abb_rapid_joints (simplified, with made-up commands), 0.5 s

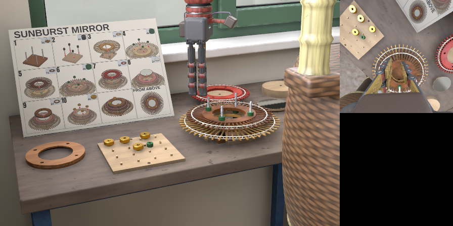R joints -25 16 43 96 0 25 -33, 479 210 128, 0 0 -100, 85 -53 0, 28. Torso joints 320. Camera -647 569 474, 92 -23 -33, -25 -97 -3
MoveAbsJ [-25.1,16.4,42.8,95.6,-0.4,24.8,-32.9], v10, fine, tool0;
g_MoveTo 27.7;
Set_torso [320.2];

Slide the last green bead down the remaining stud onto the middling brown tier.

MoveAbsJ [-30.3,16.6,43.0,95.3,0.3,24.7,14.3], v100, fine, tool0;
